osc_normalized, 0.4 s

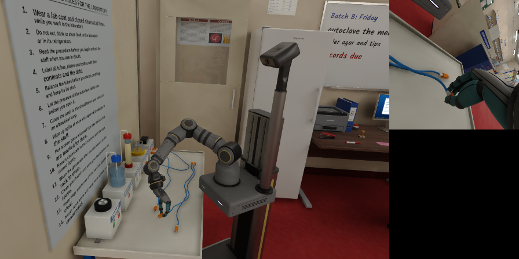R 444 40 60, 17 11 -98, -31 95 5, 7, tips 13 29 105, 20 47 106, 6 50 106. Base. Camera 804 912 813, -47 -82 -34, -87 48 5

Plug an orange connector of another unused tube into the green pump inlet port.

[0.631, 0.016, -0.009, 0.005, 0.006, -0.683, 1.00, 0.000, 0.013, -0.006, 0.000, -0.006, 0.001, -0.001, -0.006, -0.004, 0.000, 0.000, 0.000]
